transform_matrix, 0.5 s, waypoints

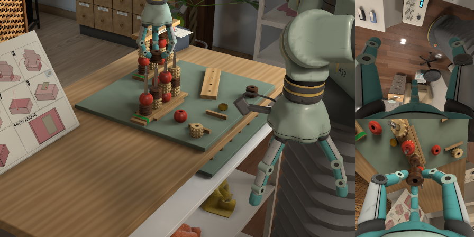R 476 -452 209, 0 0 -100, 10 99 0, 33, tips 0 -24 146, 21 12 145, -22 12 145. L 390 357 310, 0 0 -100, 0 -100 0, 142, tips 0 82 147, 71 -41 147, -71 -41 147. Base. Camera 731 1064 826, -19 -86 -48, -98 19 3
right matrix: -0.995 0.104 -0.004 0.476 0.104 0.995 0.002 -0.452 0.004 0.002 -1.000 0.209; gripper: 0.033; thumb: 0.000 -0.024 0.146; index: 0.021 0.012 0.145; middle: -0.022 0.012 0.145
left matrix: 1.000 0.000 -0.002 0.390 0.000 -1.000 0.000 0.357 -0.002 0.000 -1.000 0.310; gripper: 0.142; thumb: 0.000 0.082 0.147; index: 0.071 -0.041 0.147; middle: -0.071 -0.041 0.147
base: 0.000 0.000 0.000

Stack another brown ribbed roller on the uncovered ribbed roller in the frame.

right matrix: -0.995 0.095 -0.005 0.474 0.095 0.995 0.003 -0.452 0.005 0.002 -1.000 0.144; gripper: 0.018; thumb: 0.000 -0.009 0.139; index: 0.002 0.001 0.135; middle: -0.002 0.000 0.135
left matrix: 1.000 0.000 -0.002 0.390 0.000 -1.000 0.000 0.358 -0.002 0.000 -1.000 0.310
